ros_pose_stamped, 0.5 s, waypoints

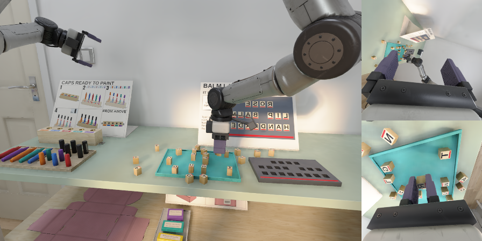R 215 -201 871, 0 0 -100, -98 -21 0, 19. L 224 328 1194, 62 -66 -42, 27 -32 91, 94. Base. Camera -434 -331 1151, 89 38 -27, 39 -92 0
right_pose: {position: {x: 0.2148, y: -0.2009, z: 0.8711}, orientation: {x: -0.777, y: 0.630, z: 0.001, w: 0.001}}
right_gripper: {position: 0.0188}
left_pose: {position: {x: 0.2236, y: 0.3276, z: 1.1940}, orientation: {x: 0.788, y: 0.300, z: 0.203, w: 0.498}}
left_gripper: {position: 0.0940}
base: {forward: 0.0000, left: 0.0000, turn_left: 0.000}

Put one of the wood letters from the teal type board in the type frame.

right_pose: {position: {x: 0.2900, y: -0.3790, z: 0.8698}, orientation: {x: -0.796, y: 0.606, z: 0.000, w: 0.000}}
right_gripper: {position: 0.0005}
left_pose: {position: {x: 0.2236, y: 0.3274, z: 1.1942}, orientation: {x: 0.788, y: 0.300, z: 0.203, w: 0.498}}
base: {forward: -0.0002, left: 0.0001, turn_left: 0.000}
